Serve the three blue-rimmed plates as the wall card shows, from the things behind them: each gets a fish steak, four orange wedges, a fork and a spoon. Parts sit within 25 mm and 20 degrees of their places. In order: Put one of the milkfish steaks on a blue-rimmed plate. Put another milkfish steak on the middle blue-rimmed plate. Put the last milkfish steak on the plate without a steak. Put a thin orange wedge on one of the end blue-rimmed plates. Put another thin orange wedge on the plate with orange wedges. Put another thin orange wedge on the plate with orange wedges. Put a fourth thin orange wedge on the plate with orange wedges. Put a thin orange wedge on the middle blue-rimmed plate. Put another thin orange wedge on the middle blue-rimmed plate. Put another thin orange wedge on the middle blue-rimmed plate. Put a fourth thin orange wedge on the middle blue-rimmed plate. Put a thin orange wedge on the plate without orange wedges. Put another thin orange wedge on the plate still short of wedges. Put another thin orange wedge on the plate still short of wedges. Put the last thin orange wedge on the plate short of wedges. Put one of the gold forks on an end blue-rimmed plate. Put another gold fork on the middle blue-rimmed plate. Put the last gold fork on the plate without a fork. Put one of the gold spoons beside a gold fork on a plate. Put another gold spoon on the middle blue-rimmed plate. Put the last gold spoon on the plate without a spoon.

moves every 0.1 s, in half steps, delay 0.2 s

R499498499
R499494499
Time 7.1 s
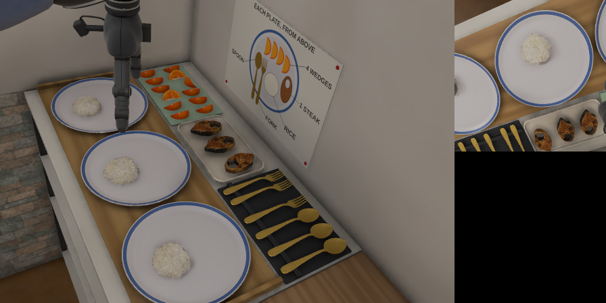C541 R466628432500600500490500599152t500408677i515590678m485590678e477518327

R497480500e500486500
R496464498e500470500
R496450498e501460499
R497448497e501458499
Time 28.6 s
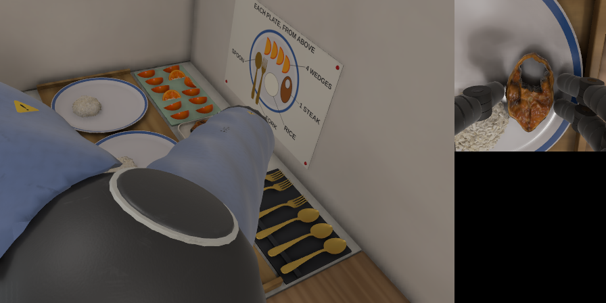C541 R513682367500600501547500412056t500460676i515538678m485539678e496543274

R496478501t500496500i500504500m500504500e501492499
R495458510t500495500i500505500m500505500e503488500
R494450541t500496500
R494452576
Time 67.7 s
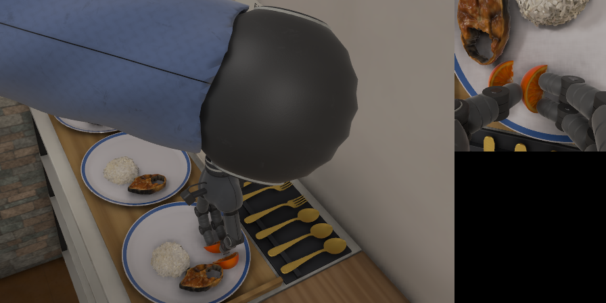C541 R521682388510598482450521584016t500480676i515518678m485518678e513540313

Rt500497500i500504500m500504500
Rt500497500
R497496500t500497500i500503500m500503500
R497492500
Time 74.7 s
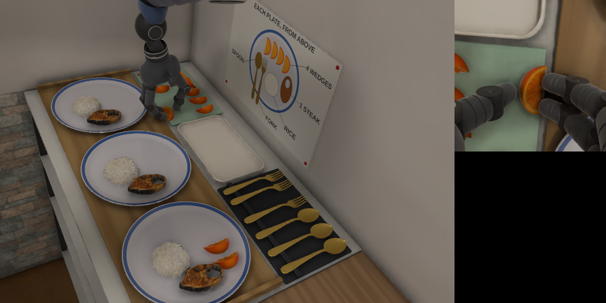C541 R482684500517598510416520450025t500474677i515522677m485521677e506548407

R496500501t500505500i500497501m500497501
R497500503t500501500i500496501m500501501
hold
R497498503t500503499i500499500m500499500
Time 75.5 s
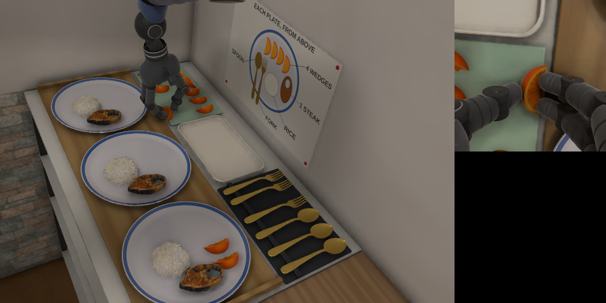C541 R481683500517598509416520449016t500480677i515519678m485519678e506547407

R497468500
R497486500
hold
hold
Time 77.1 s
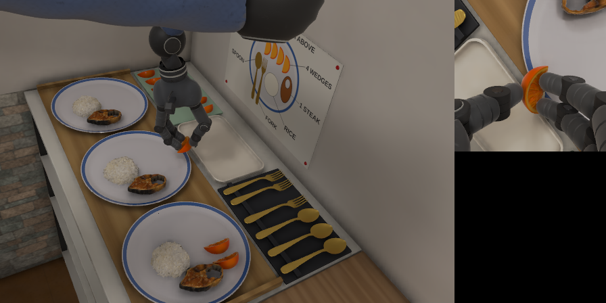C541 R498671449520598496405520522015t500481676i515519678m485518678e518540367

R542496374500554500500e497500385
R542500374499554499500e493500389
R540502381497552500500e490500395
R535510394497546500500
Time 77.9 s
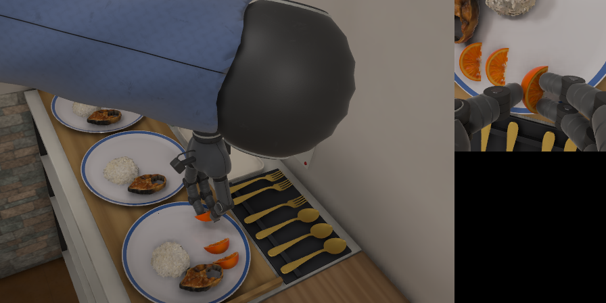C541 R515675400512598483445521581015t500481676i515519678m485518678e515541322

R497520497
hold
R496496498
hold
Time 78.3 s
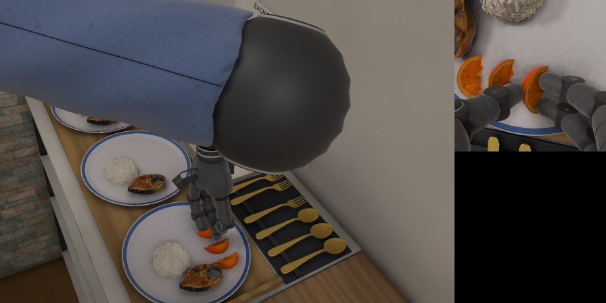C541 R516682396510598482449521583015t500481676i515519678m485518678e515544320

Rt500503499i500497499m500496498
Rt500501500i500499500m500499500
R497494500t500499500i500501500m500501500
R497494500t500498500i500502500m500502500
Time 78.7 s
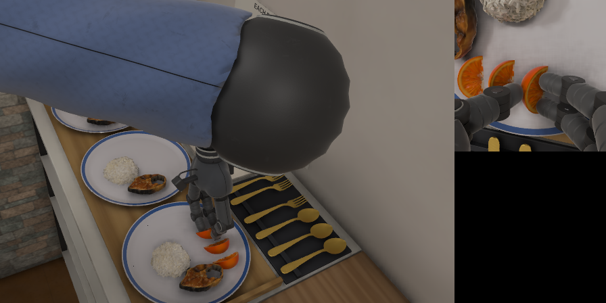C541 R516682396511598482449521583015t500481676i515519678m485518678e515544320

Rt500497500i500504500m500504500
Rt500496500i500505500m500505500
Rt500496500i500503500
hold
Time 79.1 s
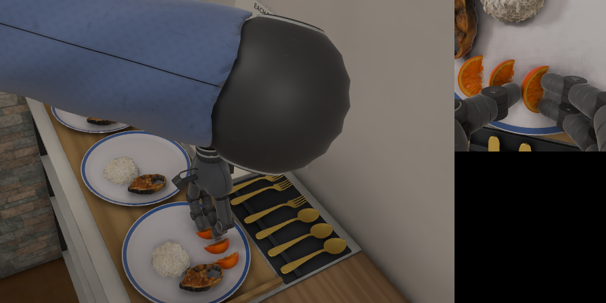C541 R516682396511598482449521583020t500478677i515521678m485521678e515544320

R497494500
R497476503
R497458514
R494450549503498500500e507482529
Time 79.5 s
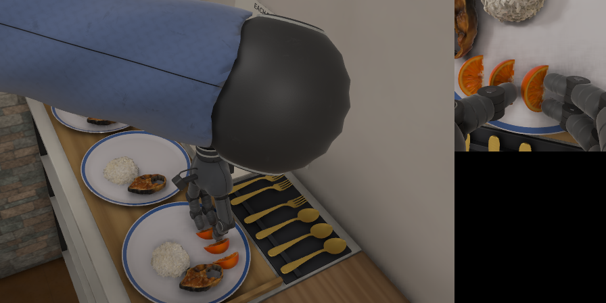C541 R516681396511598482449521583026t500475677i515524678m485524678e515544320

R491454585504496502500e512486560
R491466614504496504500e515494587
R488486625504496504500e514498604
R489494633506494503500
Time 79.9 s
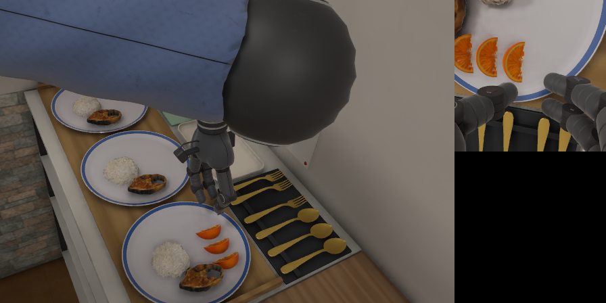C541 R515672410510598485447518583026t500475677i515524678m485524678e516541325

R488494634507494505500
R488494634507496505500
R488498634506496503500e494510612
R489496635507494502500e490506613
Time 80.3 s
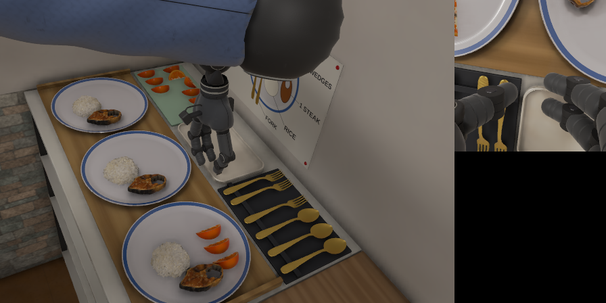C541 R514671439507599489443513581026t500475677i515524678m485524678e518541349

R488496637508494503500e486506611
R489498633508496503500e482512607
R491494634508496503500
R489496630508494503500
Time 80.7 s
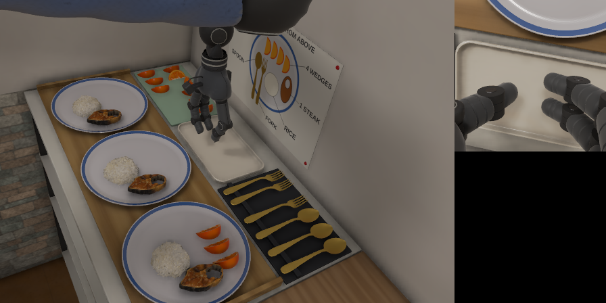C541 R512671469504600493440508580026t500475677i515524678m485524678e516542374

R488500625507494502500
R488508614507496502500
R490516599507498502500e464520585
R495526562506498500500
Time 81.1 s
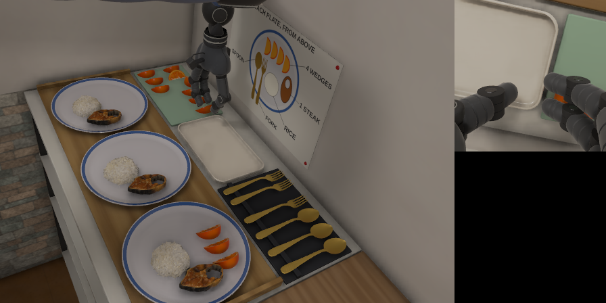C541 R510672498501600497437503578026t500475677i515524678m485524678e510545397

R496530528
R498524504
hold
hold
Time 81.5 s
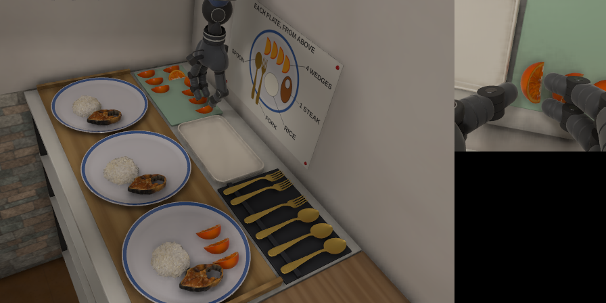C541 R509678510500600499436501577026t500475677i515524678m485524678e504549411

hold
R500512500500500500500t500505500i500496500m500496500
R501526499m500495500
R500526497t500505500i500495500m500495500
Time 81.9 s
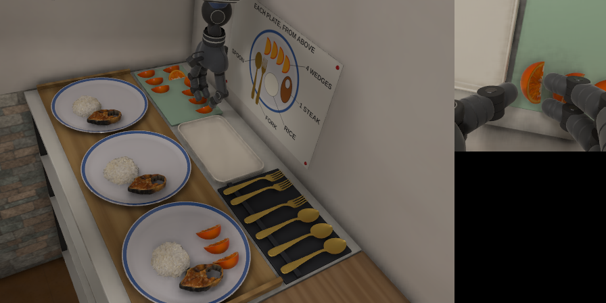C541 R509678510501600500436500577026t500475677i515524678m485524678e504549411

R500514497t500505500i500495500m500495500
R499504499t500505500i500495500m500495500
Rt500505500i500495500m500495500
Rt500502499i500499499m500498499
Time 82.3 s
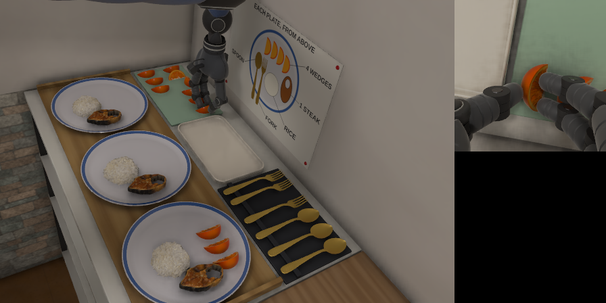C541 R510684510500600500436500577014t500482677i515518678m485518678e504552412

R496498498500498500500t500503498i500499499
R490498495500492500500
R482498489500484500500
R472498485500468500500
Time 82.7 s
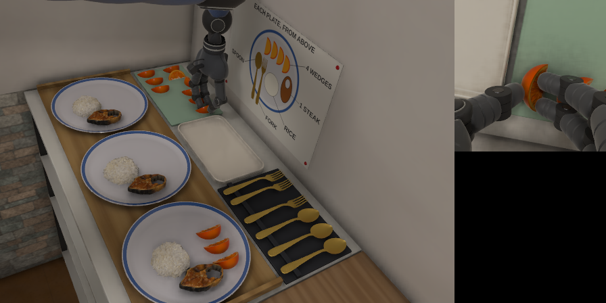C541 R510684510500600500435500576012t500482677i515517678m485517678e504553411

R465498483500452500500
R460498483500438500500e501484501
R457498480500428500500e501476504
R457498480500424500500
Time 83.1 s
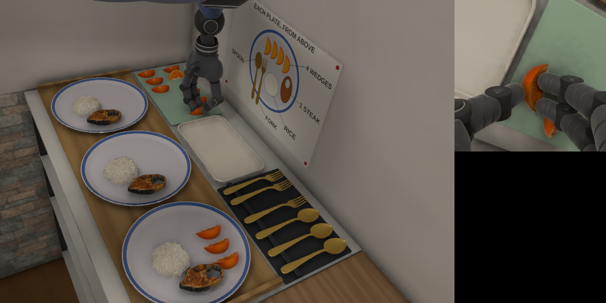C541 R504684507500600500416500555012t500483676i515517678m485517678e505551409

R460498480499422499500
R460500480497422500500
R458500481499426501500e497480508
R457500480500434500500
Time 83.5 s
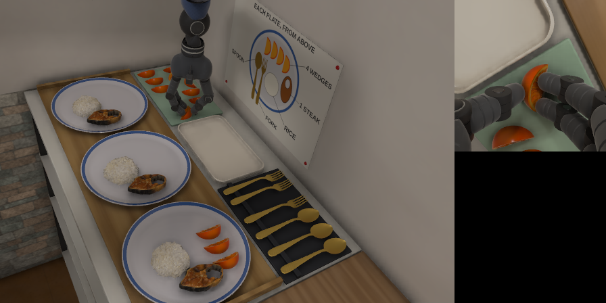C541 R495684503501600500400501499012t500483676i515517678m485517678e506545409

R460498480500444500500
R468498483500462500500
R478498491500478500500
R487498495500490500500
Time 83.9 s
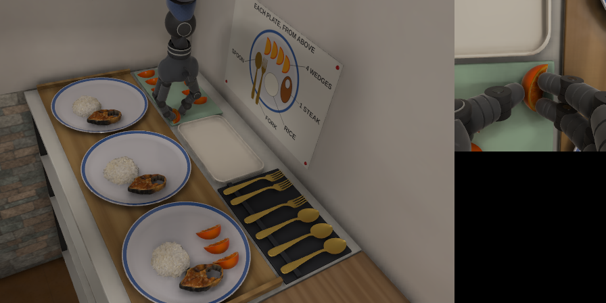C541 R487684499500600500411500454012t500482676i515517678m485517678e506540409

hold
hold
R494500497505502490500t500502500
R489500494512500481500t500501500m500499500
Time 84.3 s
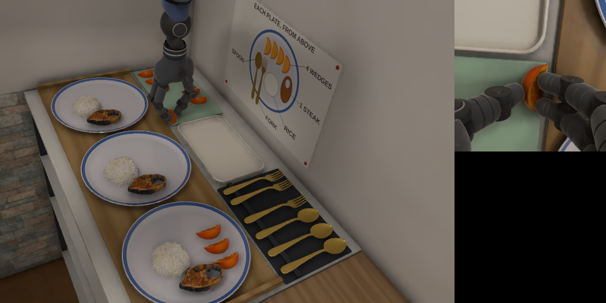C541 R485684498500600500415500448012t500482676i515517678m485517678e506539409

R488502492515500475500t500499500i500501500m500501500
R489504494514502476500t500499499i500503500m500502500
R492504497509502486500t500498499i500504500m500504500e500500503
Rt500498499i500505500m500505500e500498503
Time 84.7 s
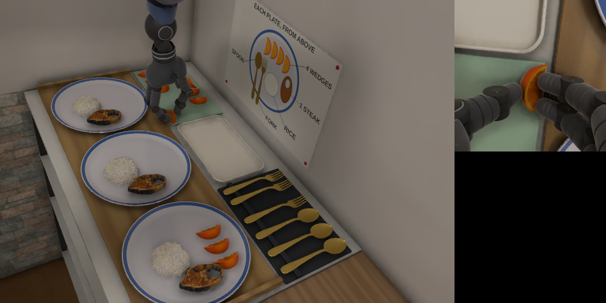C541 R484684497514599508416516448016t500479677i515518678m485518678e506539407

Rt500496500i500506501m500506501
Ri500507501m500507501
Rt500504500i500500501m500500501
Rt500505500i500498501m500498501
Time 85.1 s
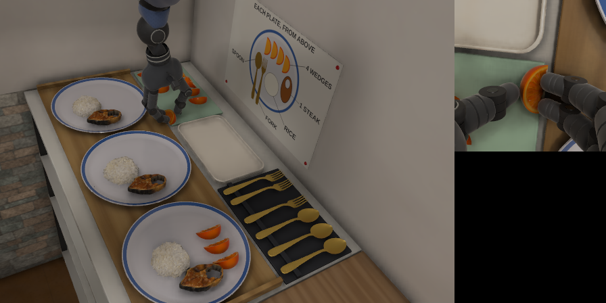C541 R484684497518598511416520449022t500476677i515520677m485520677e506538408

Rt500505500
R497498500t500500499i500497501m500497501
Rt500502499i500501500m500501500
Rt500505498i500498499m500498499
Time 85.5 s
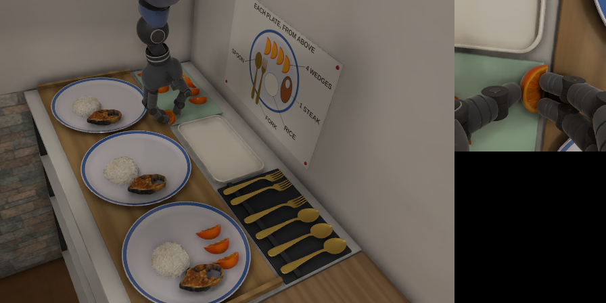C541 R483684497517598510416520449017t500479677i515519678m485519678e506538408

R499498501i500499499m500499499
R499490501t500505499i500498499m500498499
R497480500
R497464500i500497499m500497499
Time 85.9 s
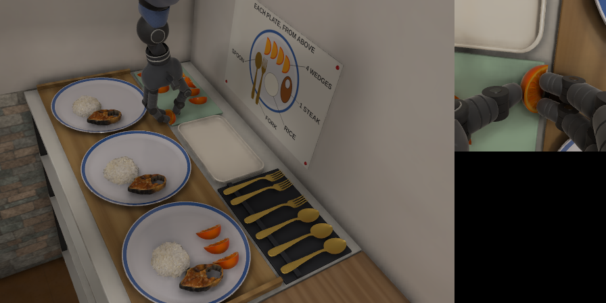C541 R483684497517598510416520449016t500480676i515519677m485519678e506538408

R497456500m500496499
R497468500
R497488500
hold
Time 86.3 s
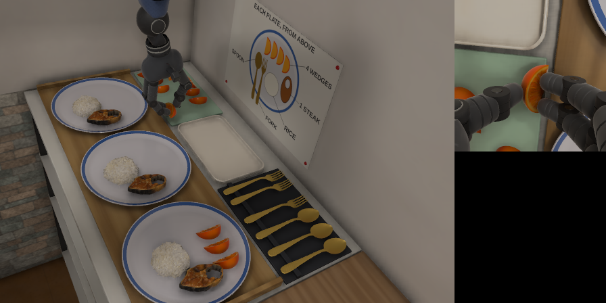C541 R483677497518598511416521449016t500481676i515519677m485519678e507534406

hold
R501482486500506500500
R507468466500516500500
R518468431500532500500
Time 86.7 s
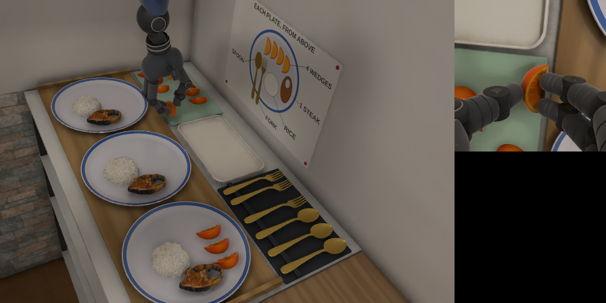C541 R483677497518598510416520450015t500481676i515519677m485519678e507534406

R527476399500548500500e525492430
R533486380500558500500
R535494373499562499500
R535498370499564499500
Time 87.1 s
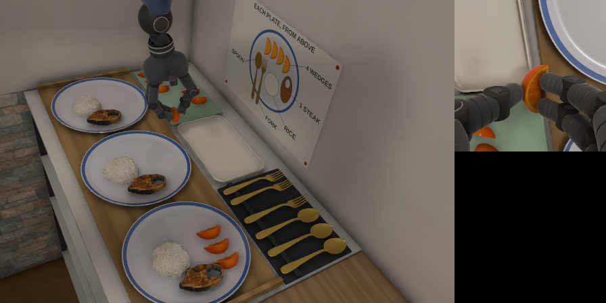C541 R488671480520598506405521475015t500481676i515519677m485519678e511531395

R535498370497564500500e519506409
R536498368497564500500e517506403
R536498368497564500500
R538500367499564501500
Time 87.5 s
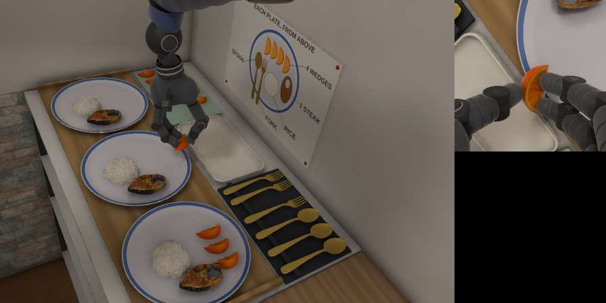C541 R496671451520598496405521522015t500481676i515519677m485519678e517532373

R538500370497564500500
R536502377499560499500e498506395
R530508388499554499500e494506405
R525522409499544501500e493514422
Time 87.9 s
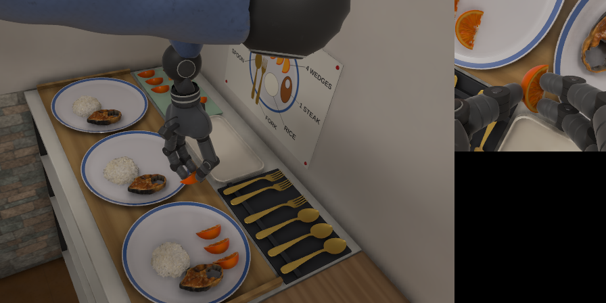C541 R505671422516598487426520564015t500481676i515519677m485519678e518534348

R518536431499534501500
R510542461499520499500
R502538485499508499500
R499520499
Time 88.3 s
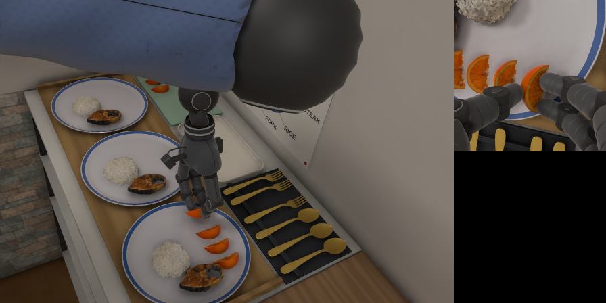C541 R510678404510598483448520583015t500481676i515519677m485519678e517537330

hold
hold
hold
hold
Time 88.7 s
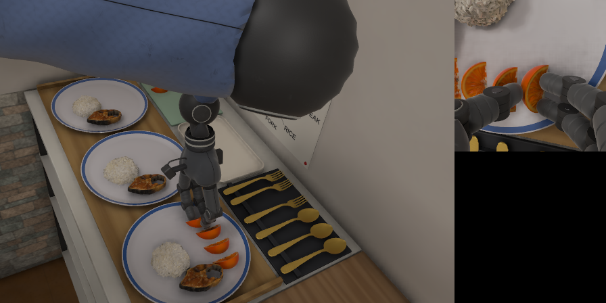C541 R510682403510598482450521584015t500481676i515519677m485518678e517539331

R497496500t500501499i500498499m500498499
Rt500499500i500499500m500499500
Rt500498500i500502500m500502500
Rt500498500i500504500m500503500
Rt500497500i500505500m500505500
Rt500496500i500503500
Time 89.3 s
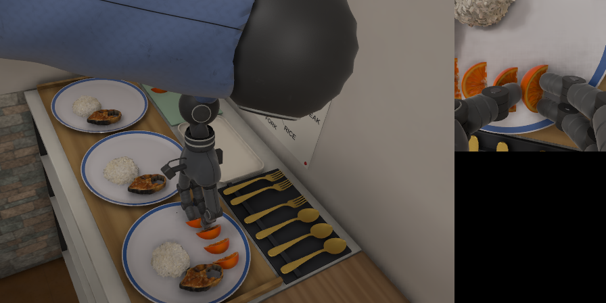C541 R510682403510598482450521584017t500479676i515519677m485519678e517539330

R497496500
R497492500
R496474504
R494456514
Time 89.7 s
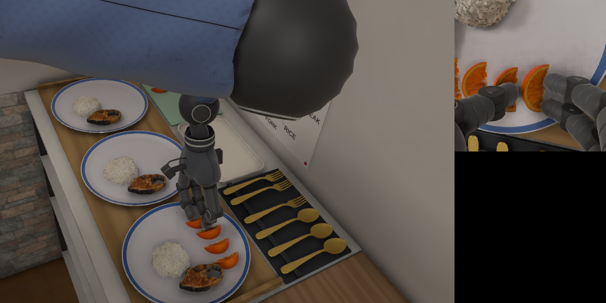C541 R510682403510598482450521584025t500475676i515523677m485523678e517539330

R483450546
R471456584501500501500e507482575
R464470615e508482612
R462484627501502501500
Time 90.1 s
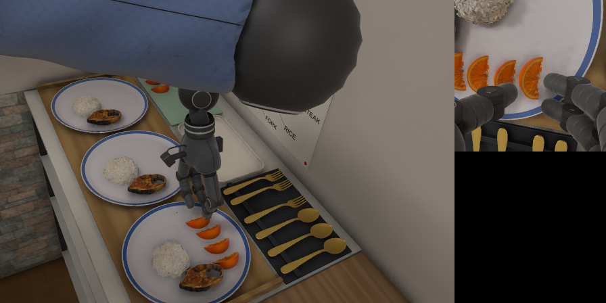C541 R509675408510598483450520584026t500475676i515523677m485524678e517537332

R459492633
R458496631504500502500e492500624
R457498630
R457496630504500502500
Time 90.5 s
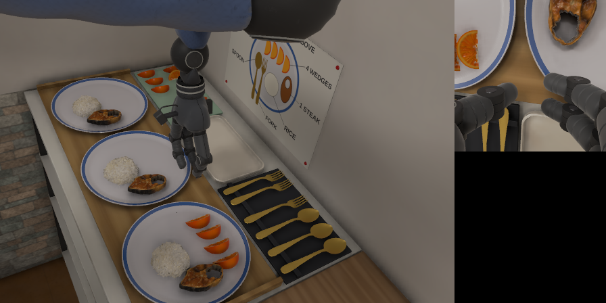C541 R502671435509598483450519585026t500475676i515523677m485524678e518534359

R455498631504500502500
R458496634506500500500e470508615
R459496633506500500500e464504615
R458496631
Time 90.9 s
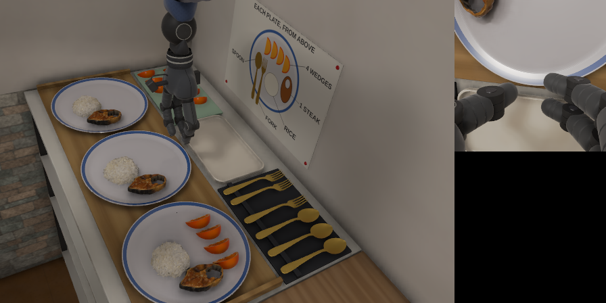C541 R493671464508599485450517585026t500475676i515523677m485524678e514535386

R458494631504500502500
R457498630504500502500
R458498629504500502500e441518604
R460500624506500500500e438516598
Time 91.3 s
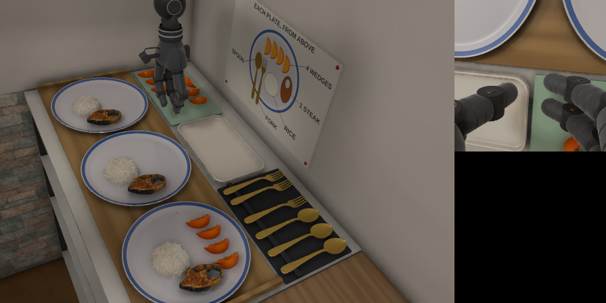C541 R484671493507599487450514585026t500475676i515523677m485524678e504537412

R463506613506500500500e439520587
R467514596504500502500e440528580
R478522564e454528556
R487530531504500499500
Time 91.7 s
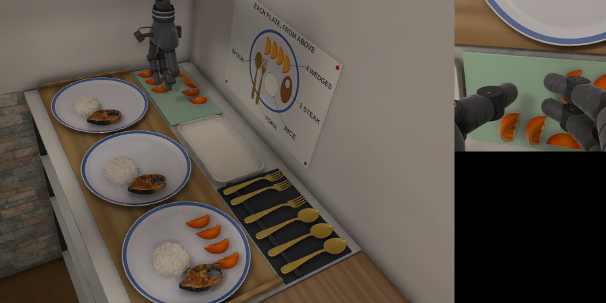C541 R476672520505599489450512586026t500475676i515523677m485524678e491540434

R497522508
hold
hold
R496496498
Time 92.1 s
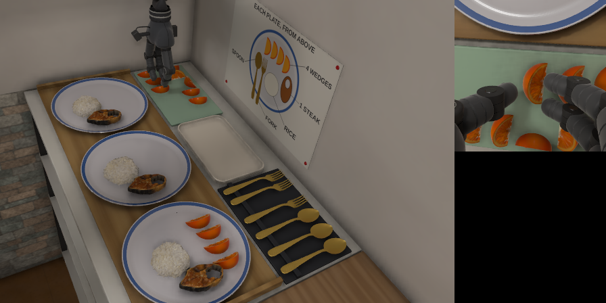C541 R473678530505599491450510586026t500475676i515524677m485524678e485545442

hold
hold
R500512500500506500500t500504500i500496500m500496500
R501526499499510499500
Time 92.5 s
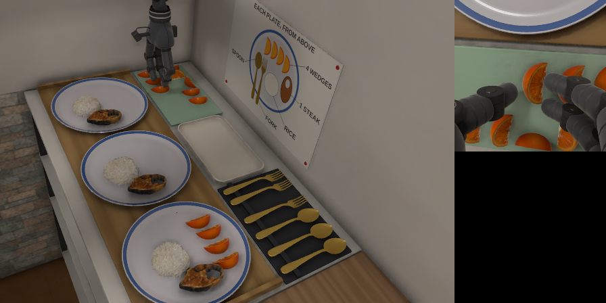C541 R473678530505600491450510586026t500475676i515524677m485524678e485545441

R501526499t500504500m500496500
R499516499t500504500i500496500m500496500
R497506497t500504500m500496500
R497500497t500504500i500497500m500496500
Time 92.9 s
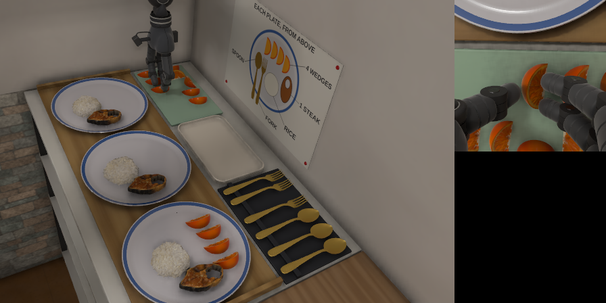C541 R474682530505599490454511588019t500479676i515520677m485520678e483548442

R500498492500494500500t500504500i500497500m500499500
R501498483500484500500t500501500i500501500
R505498473500470500500t500503499i500499500m500498499
R508498465500456500500e518482484
